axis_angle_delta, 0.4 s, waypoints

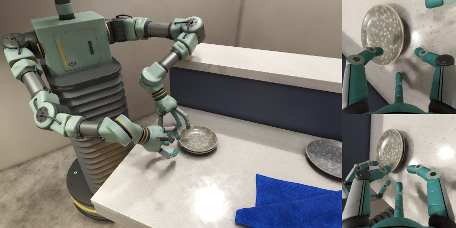R 595 158 67, -4 75 -66, 2 -66 -75, 43, tips 0 -28 147, 26 15 146, -27 16 146. L 504 243 43, 48 23 -84, 3 -97 -25, 79, tips 0 47 146, 41 -23 147, -42 -24 146. Camera 1131 -164 653, -70 42 -58, 53 85 -3

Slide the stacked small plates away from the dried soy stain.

right position: 0.6 -9.0 4.4; rotation: 0.74 -0.16 -0.65 0.7; gripper: 4.0; thumb: 0.0 0.0 0.0; index: -0.1 0.0 0.0; middle: 0.2 -0.1 0.1
left position: 1.4 -1.0 -0.1; rotation: 0.09 0.02 1.00 8.4; gripper: 8.1; thumb: 0.0 0.2 0.1; index: 0.1 -0.1 0.0; middle: 0.0 0.0 0.1
